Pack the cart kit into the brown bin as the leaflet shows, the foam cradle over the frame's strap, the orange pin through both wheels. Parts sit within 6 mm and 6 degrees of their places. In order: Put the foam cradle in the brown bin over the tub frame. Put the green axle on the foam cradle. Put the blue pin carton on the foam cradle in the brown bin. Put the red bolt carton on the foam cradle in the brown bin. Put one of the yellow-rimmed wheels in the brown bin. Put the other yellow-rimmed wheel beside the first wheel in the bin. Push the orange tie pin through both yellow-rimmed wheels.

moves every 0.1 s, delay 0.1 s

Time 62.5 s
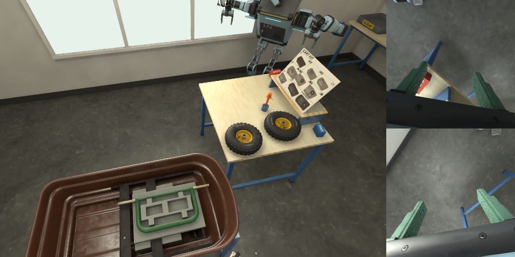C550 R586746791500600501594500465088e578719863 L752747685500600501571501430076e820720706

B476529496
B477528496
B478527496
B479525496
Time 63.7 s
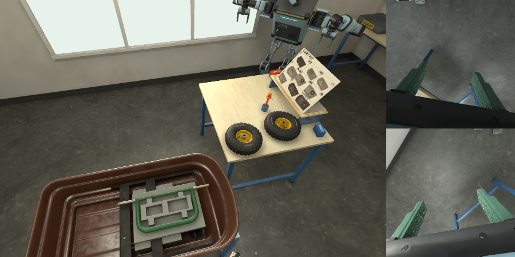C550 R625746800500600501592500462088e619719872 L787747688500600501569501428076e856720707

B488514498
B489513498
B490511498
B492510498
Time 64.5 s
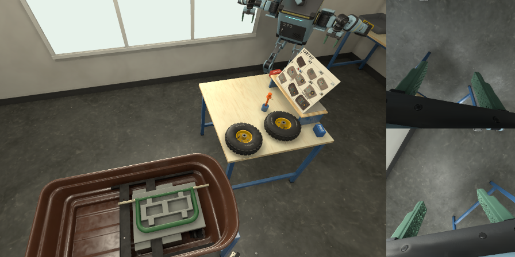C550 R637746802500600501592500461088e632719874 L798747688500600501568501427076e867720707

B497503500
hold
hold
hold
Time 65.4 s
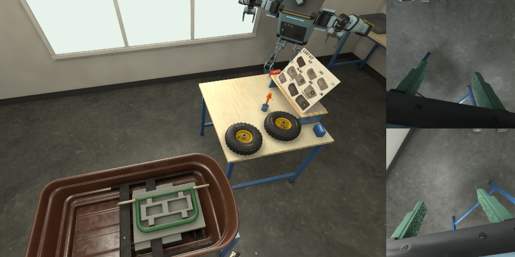C550 R638746802500600501592500461088e633719874 L799747688500600501568500427076e868720707

B505506501
B508510502
B511513502
B514517503
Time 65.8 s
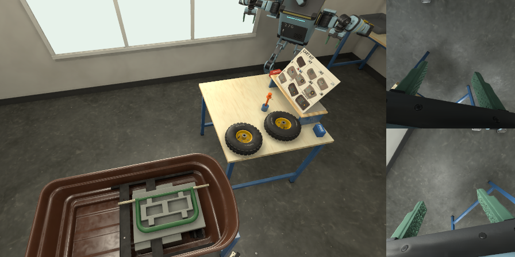C550 R639747797501600501592500461088e634719868 L801747684500600501569500427076e870720702

B517520504
B519523504
B521526505
B523528505
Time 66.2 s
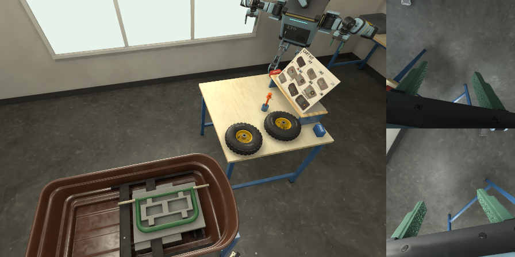C550 R643747783501600501593500462088e637719854 L806747672500600501570500428076e875720691

B525530506
B527533506
B528535506
B530536506
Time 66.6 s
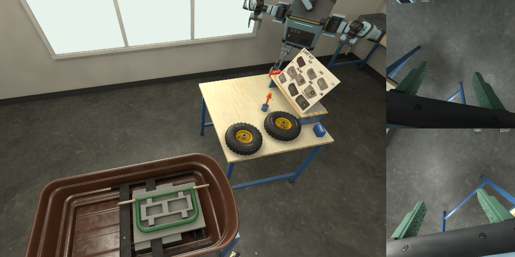C550 R648747763501600501593500464088e641719834 L813747655500600501571500430076e882720675

B530537507
B531538507
B532539507
B532539507
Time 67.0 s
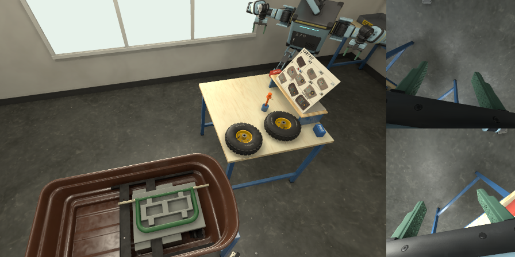C550 R655746740500600501594500466088e647719811 L823747635500600501572500431076e891720657

B532540508
B532539508
B531538507
B530537506
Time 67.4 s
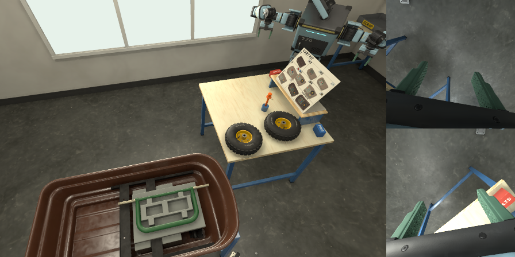C550 R663746715500600501595500468088e653719787 L833747615500600501574501433076e900720639

B529536506
B528534507
B526531506
B524529505
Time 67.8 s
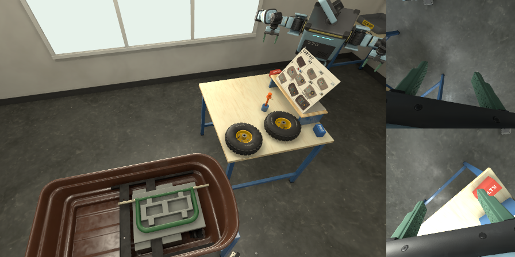C550 R670746695500600501595500470088e659719766 L842747598500600501575501434076e909720623

B522527505
B520525505
B518522504
B516519503
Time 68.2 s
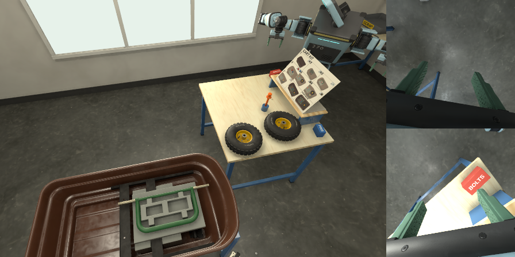C550 R676746680500600501596500471088e663719751 L849747585500600501576501435076e916720611

B513515503
B510512503
B507508502
B504505501
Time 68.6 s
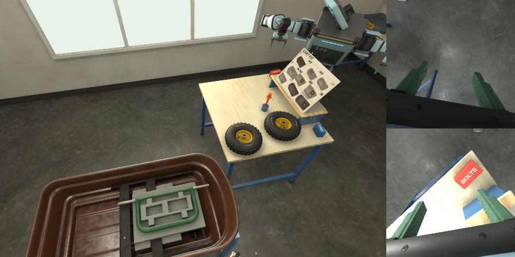C550 R679746672500600501596500472088e665719743 L853747579500600501577501436076e919720605

hold
hold
hold
B501502498
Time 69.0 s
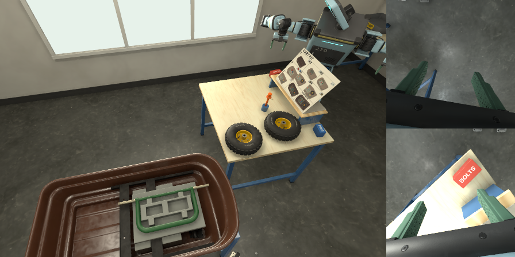C550 R679746672500600501596500472088e666719743 L853747579500600501577501436076e919720605

B504505493
B508509487
B512513481
B515518475
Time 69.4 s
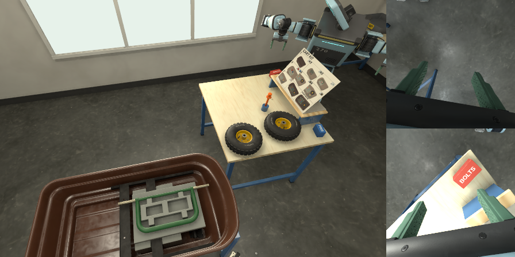C550 R679747672500600501595500469088e669719744 L850747573500600501574500433076e917720597

B518521469
B521524464
B523527460
B526530456
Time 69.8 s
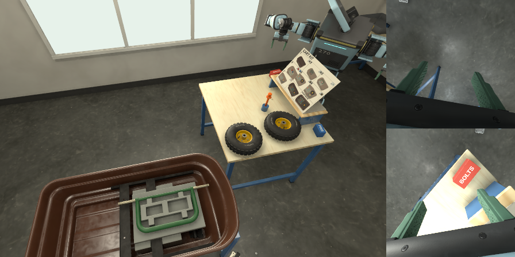C550 R681747673501600501591500459088e678719746 L840747557500600501567500426076e910720573

B529532453
B530534450
B531535447
B532535446
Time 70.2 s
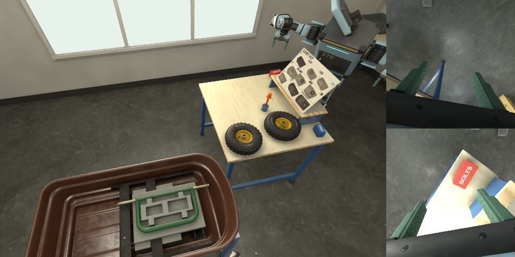C550 R684746675501600501584500446088e692719747 L823747535500600501555501416076e894720541

B533536446
B533536445
B532536446
B531535448
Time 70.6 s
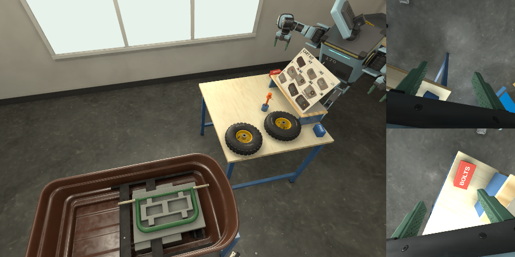C550 R687746676501600501574500432088e706719745 L801747515500600501540501408076e872720509

B529533451
B528531453
B525528457
B523526461
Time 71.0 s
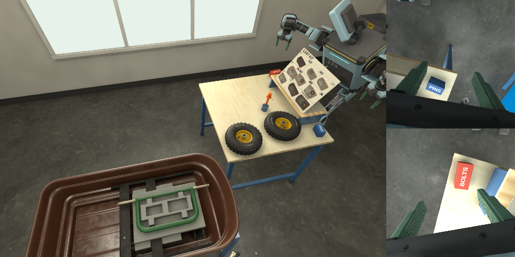C550 R689746676501600501563500423088e719719742 L779747501500600501527501404076e849720485

B520523466
B517520470
B514516476
B510512482
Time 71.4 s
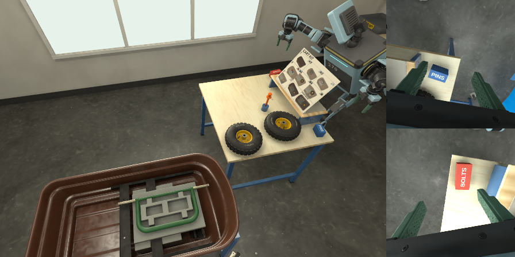C550 R691746676501600501556500417088e726719740 L764747493500600501518501402076e832720471

B507508488
B503504494
hold
hold
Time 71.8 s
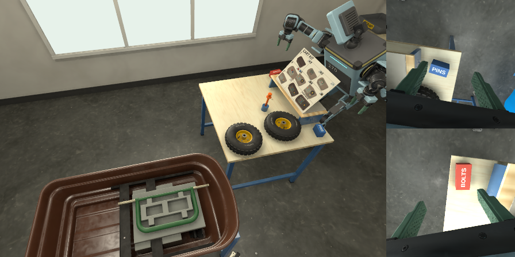C550 R691747677501600501554500416088e728719739 L761747492500600501515501401076e828720468

hold
hold
R500512496500502500500 L494506499500509500500
R500526492500504500500 L488512499500519500500
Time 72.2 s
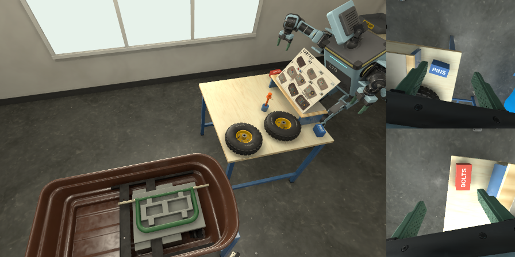C550 R691747676501600500554500416088e728719739 L761747492500600501514501401076e828720468

R500538488500506500500 L481518499500528500500
R500546485500507500500 L478521499500535500500
R500550484500508500500 L477523499500537500500
R501550485500508501500 L476523499499538501500
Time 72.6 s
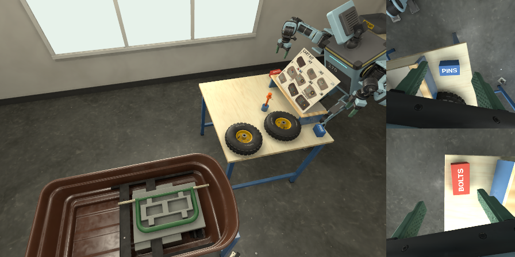C550 R692768670501600501544500410088e727723738 L751757491501600501463501407076e821722467

R501547485500507501500 L476523499499538501500e482502499
R500543486499507501500 L476523498500538500500
R500532490499505500500 L476523498500537501500
R500520494500503500500 L476524499500538501500
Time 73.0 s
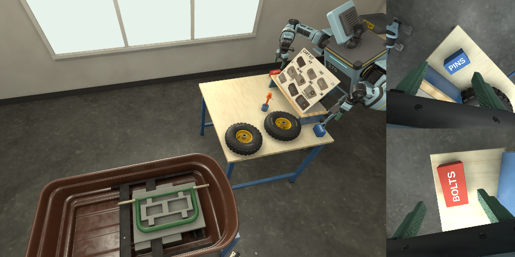C550 R692786664501600500535500406088e723727736 L741767491501600501418501442076e813723467

R500509497 L478524499499538501500
L481526499499536501500
L485530499500527500500e489506501
Re500497500 L488534499500516500500
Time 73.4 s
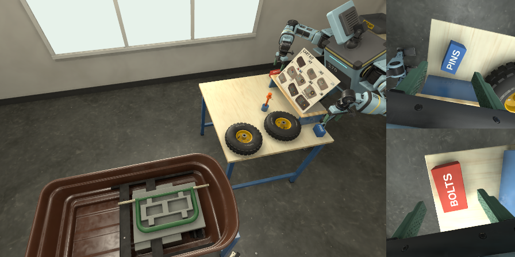C550 R692788664500600500534500406088e722727735 L732779490501600500401501489076e806727468

L492528499500507501500
L497521500
L500511500
hold
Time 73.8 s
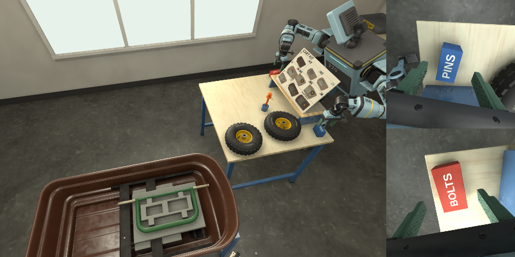C550 R692788664500600500534500406088e722726735 L731788490500600501400500496076e804729468

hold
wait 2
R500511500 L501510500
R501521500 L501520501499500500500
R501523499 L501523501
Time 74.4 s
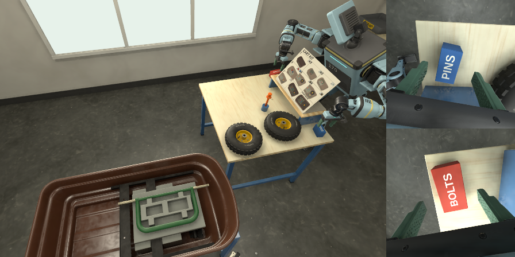C550 R692791664500600500534500406088e722728735 L731791490500600500400500495076e804731468

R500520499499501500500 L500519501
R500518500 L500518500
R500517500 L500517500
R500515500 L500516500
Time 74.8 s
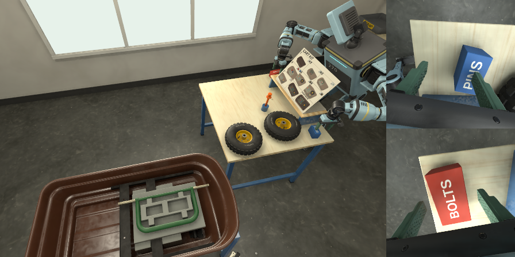C550 R693800664501600499534499406088e721730734 L731799490499600499400499496075e804733468

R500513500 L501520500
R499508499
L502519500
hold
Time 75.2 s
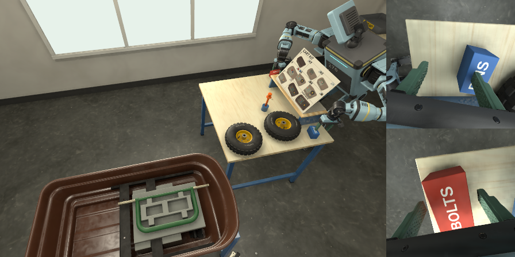C550 R693804664500600499534499406088e721731734 L731799490495600499400495495075e806733468

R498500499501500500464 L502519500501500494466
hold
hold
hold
